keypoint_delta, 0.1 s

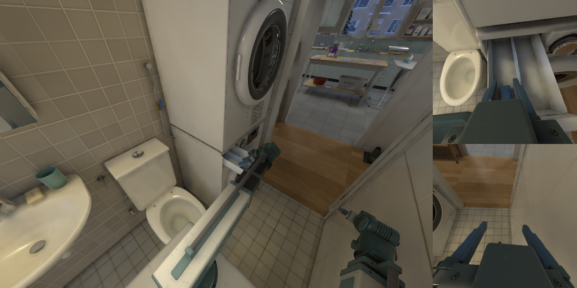R 594 643 287, 49 71 50, 71 0 -70, 80. L 162 658 634, -47 77 42, 67 0 75, 35. Camera 1478, 0 63 78, 100 0 0

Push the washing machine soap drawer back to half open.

R500500500500500500500500500 L517488486482478516482479516
